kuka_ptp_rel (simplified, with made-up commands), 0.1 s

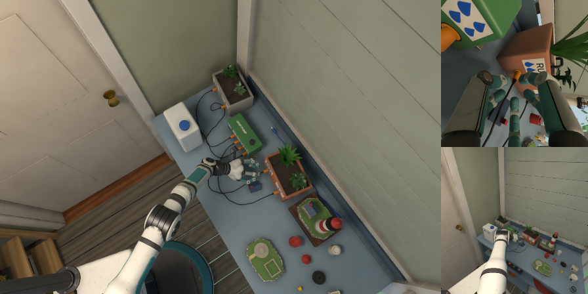R joints -46 92 48 89 -51 20, 720 404 67, 85 -25 -47, -8 -94 34, 35, tips 0 -26 146, 25 -8 147, 15 21 147, -15 21 147, -24 -8 146. Torso joints 874. Base. Camera 499 108 1474, 7 32 -95, 95 -32 -4

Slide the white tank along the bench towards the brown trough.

PTP_REL {A1 -0.11, A2 -1.52, A3 1.99, A4 -0.13, A5 0.14, A6 0.11}
GRIP(35.7)
